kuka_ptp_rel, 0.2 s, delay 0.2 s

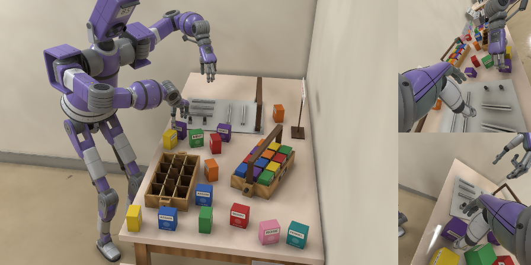R joints 116 13 -100 98 108 -47 -32, 382 140 90, 0 1 -100, -31 95 1, 73, tips 15 3 124, 24 90 125, 6 91 125, -10 40 66. L joints 101 112 -62 132 105 -60 -2, 341 358 223, 0 0 -100, -92 39 0, 74, tips 15 -2 125, 24 -91 126, 6 -91 125, -10 -40 66. Torso joints 434. Base. Camera 1619 -986 1064, -60 60 -53, 71 70 0

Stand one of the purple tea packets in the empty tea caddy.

R: PTP_REL {A1 -0.75, A2 -0.09, A3 -0.34, A4 -0.36, A5 -0.51, A6 0.36, A7 -0.34}
R: GRIP(39.8)
R: SET_thumb({thumb_x 0.1, thumb_y 5.3, thumb_z 0.1})
R: SET_index({index_x 0.0, index_y -6.6, index_z 0.0})
R: SET_middle({middle_x 0.0, middle_y -6.7, middle_z 0.1})
L: GRIP(74.4)
